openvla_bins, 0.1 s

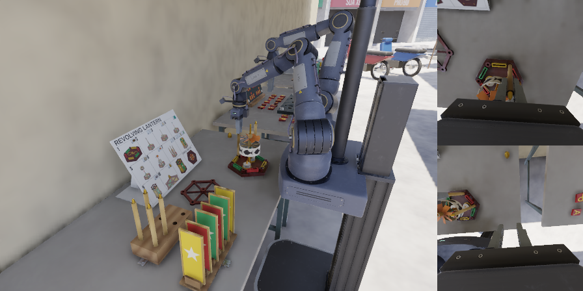R 281 -306 1352, 2 90 43, 43 -40 81, 28. L 102 -75 1247, 2 90 43, 45 -39 80, 13. Base. Camera 1460, -2 -90 -43

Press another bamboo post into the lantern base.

128 128 128 128 128 128 64 128 129 128 128 128 128 0 128 128 128
